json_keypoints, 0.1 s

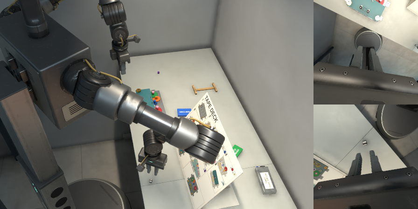R 223 -364 60, 0 0 -100, -45 89 0, 22. L 371 3 314, 0 0 -100, -34 -94 0, 19. Base. Camera -271 -908 1231, 48 51 -72, 73 -68 1
{"right": {"points": [223.6, -364.2, 180.4, 232.8, -383.0, 60.4, 214.1, -345.7, 60.4]}, "left": {"points": [371.0, 2.8, 434.4, 364.2, -15.0, 314.4, 377.3, 21.3, 314.4]}, "base": [0.0, 0.0, 0.000]}

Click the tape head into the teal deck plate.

{"right": {"points": [206.1, -370.5, 177.2, 217.7, -388.0, 57.2, 194.3, -353.4, 57.2]}, "left": {"points": [372.0, 4.3, 434.1, 365.1, -13.6, 314.1, 378.2, 22.7, 314.1]}, "base": [-0.1, 0.0, 0.000]}
